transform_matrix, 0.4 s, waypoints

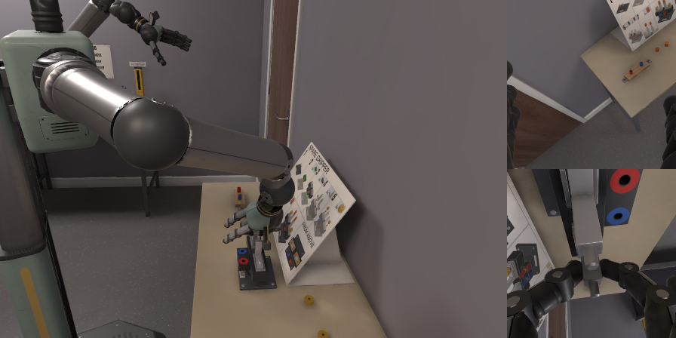R 457 -363 126, 10 52 -85, -94 32 9, 8, tips 0 -14 143, 23 83 143, 0 12 145, -23 78 145. L 449 307 528, 61 -55 -57, -79 -48 -38, 126, tips 0 76 145, 23 -74 147, 0 -74 147, -23 -74 147. Camera 76 -1025 657, 44 80 -41, 88 -47 3
right matrix: -0.316 -0.944 0.099 0.457 -0.791 0.320 0.522 -0.363 -0.524 0.086 -0.847 0.126; gripper: 0.008; thumb: 0.000 -0.014 0.143; index: 0.023 0.083 0.143; middle: 0.000 0.012 0.145; ring: -0.023 0.078 0.145
left matrix: 0.063 -0.790 0.610 0.449 -0.677 -0.483 -0.555 0.307 0.733 -0.378 -0.565 0.528; gripper: 0.126; thumb: 0.000 0.076 0.145; index: 0.023 -0.074 0.147; middle: 0.000 -0.074 0.147; ring: -0.023 -0.074 0.147

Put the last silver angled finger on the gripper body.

right matrix: -0.316 -0.944 0.098 0.458 -0.791 0.319 0.522 -0.363 -0.524 0.087 -0.847 0.121; gripper: 0.000; thumb: 0.000 0.018 0.122; middle: 0.000 -0.034 0.108
left matrix: 0.063 -0.790 0.610 0.449 -0.676 -0.483 -0.556 0.308 0.734 -0.378 -0.565 0.528
